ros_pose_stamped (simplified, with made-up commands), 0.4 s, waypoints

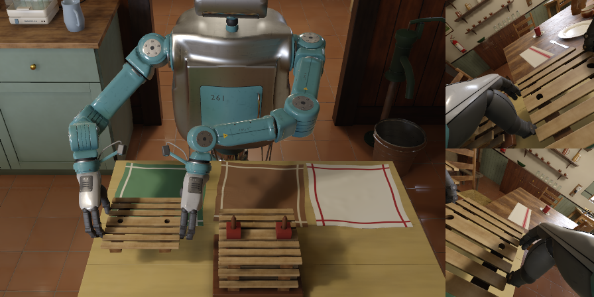R 599 -328 902, 2 20 -98, 100 -8 0, 63, tips 9 8 124, 18 88 125, 4 84 125. L 599 -125 898, 1 -20 -98, -100 -8 0, 67, tips 15 -6 125, 21 -88 125, 4 -89 125. Base. Camera 1398 -28 1779, -78 0 -62, 0 100 0
right_pose: {position: {x: 0.5994, y: -0.3281, z: 0.9018}, orientation: {x: -0.731, y: -0.675, z: -0.073, w: 0.068}}
right_gripper: {position: 0.0634}
right_thumb: {thumb_x: 0.0094, thumb_y: 0.0076, thumb_z: 0.1242}
right_index: {index_x: 0.0179, index_y: 0.0876, index_z: 0.1255}
right_middle: {middle_x: 0.0041, middle_y: 0.0843, middle_z: 0.1252}
left_pose: {position: {x: 0.5992, y: -0.1248, z: 0.8985}, orientation: {x: 0.731, y: -0.675, z: 0.074, w: 0.069}}
left_gripper: {position: 0.0675}
left_thumb: {thumb_x: 0.0153, thumb_y: -0.0056, thumb_z: 0.1247}
left_index: {index_x: 0.0208, index_y: -0.0875, index_z: 0.1252}
left_middle: {middle_x: 0.0042, middle_y: -0.0885, middle_z: 0.1252}
base: {forward: 0.0000, left: 0.0000, turn_left: 0.000}

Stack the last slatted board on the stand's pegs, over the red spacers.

right_pose: {position: {x: 0.5844, y: -0.3146, z: 0.9192}, orientation: {x: -0.728, y: -0.678, z: -0.075, w: 0.072}}
right_gripper: {position: 0.0607}
right_thumb: {thumb_x: 0.0147, thumb_y: 0.0080, thumb_z: 0.1247}
right_index: {index_x: 0.0209, index_y: 0.0832, index_z: 0.1258}
right_middle: {middle_x: 0.0041, middle_y: 0.0840, middle_z: 0.1252}
left_pose: {position: {x: 0.5839, y: -0.1235, z: 0.9180}, orientation: {x: 0.729, y: -0.677, z: 0.076, w: 0.073}}
left_gripper: {position: 0.0779}
left_thumb: {thumb_x: 0.0223, thumb_y: 0.0012, thumb_z: 0.1236}
left_index: {index_x: 0.0239, index_y: -0.0955, index_z: 0.1252}
left_middle: {middle_x: 0.0042, middle_y: -0.0884, middle_z: 0.1253}
